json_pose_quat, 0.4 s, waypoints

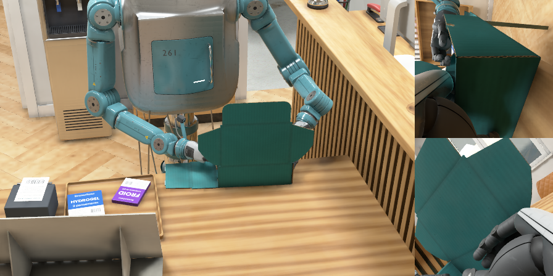R 399 99 878, 9 99 -7, 98 -7 19, 16, tips 21 34 124, 21 65 125, 5 65 125. L 450 274 836, 67 -8 -74, 9 100 -3, 18, tips 15 -36 122, 20 -70 125, 4 -68 125. Base. Camera 1988 -226 1913, -84 14 -52, 17 99 -1
{"right": {"position": [0.399, 0.099, 0.878], "rotation": [0.412, -0.490, -0.543, -0.543], "gripper": 0.016, "thumb": [0.021, 0.034, 0.124], "index": [0.021, 0.065, 0.125], "middle": [0.005, 0.065, 0.125]}, "left": {"position": [0.450, 0.274, 0.836], "rotation": [0.359, 0.034, 0.932, -0.030], "gripper": 0.018, "thumb": [0.015, -0.036, 0.122], "index": [0.020, -0.070, 0.125], "middle": [0.004, -0.068, 0.125]}, "base": [0.000, 0.000, 0.000]}

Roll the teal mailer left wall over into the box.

{"right": {"position": [0.398, 0.099, 0.869], "rotation": [0.414, -0.494, -0.540, -0.541], "gripper": 0.021, "thumb": [0.015, 0.029, 0.124], "middle": [0.005, 0.064, 0.126]}, "left": {"position": [0.451, 0.277, 0.836], "rotation": [0.356, 0.033, 0.934, -0.024], "gripper": 0.003, "thumb": [0.018, -0.050, 0.117], "index": [0.020, -0.054, 0.121], "middle": [0.004, -0.062, 0.123]}}
